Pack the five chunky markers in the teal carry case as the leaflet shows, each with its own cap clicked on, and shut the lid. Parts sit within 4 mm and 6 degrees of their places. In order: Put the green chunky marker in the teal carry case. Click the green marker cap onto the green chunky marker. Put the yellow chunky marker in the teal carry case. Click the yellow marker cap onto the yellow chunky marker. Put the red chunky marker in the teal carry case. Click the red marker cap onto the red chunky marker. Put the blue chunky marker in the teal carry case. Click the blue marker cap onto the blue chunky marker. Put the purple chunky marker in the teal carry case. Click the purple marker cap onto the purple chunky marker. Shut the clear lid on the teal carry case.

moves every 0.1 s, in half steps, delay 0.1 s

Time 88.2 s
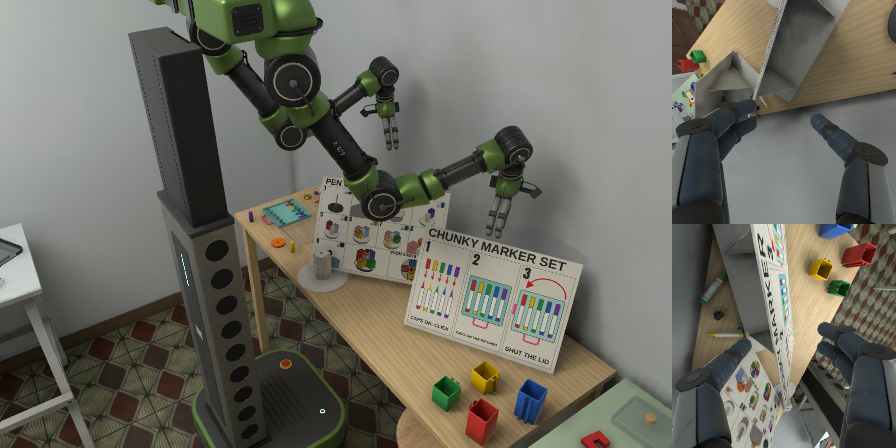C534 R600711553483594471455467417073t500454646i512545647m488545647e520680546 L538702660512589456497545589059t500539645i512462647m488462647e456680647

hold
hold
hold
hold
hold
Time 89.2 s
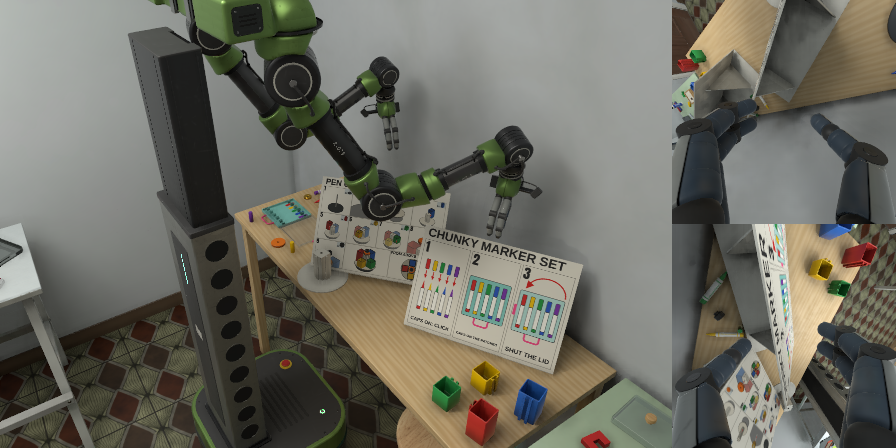C534 R600711554483594471455466417073t500454646i512545647m488545647e520680546 L538702661512589456497545589059t500539645i512462647m488462647e456680647

R527530513477498512500 L483564421486556516500
R527528513479496511500 L481574415485562517500
R516518511485498507500 L483572421487554513500
R506510506 L482564435491538508500
L483542459
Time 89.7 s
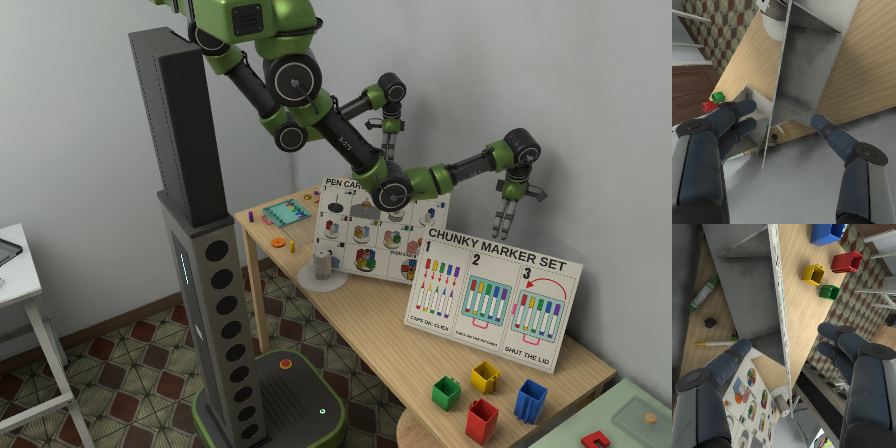C534 R605716555477589460459454422073t500454646i512545647m488545647e526675550 L535713648488585449520553583059t500539645i512462647m488462647e457680643

R496498500
hold
hold
hold
hold
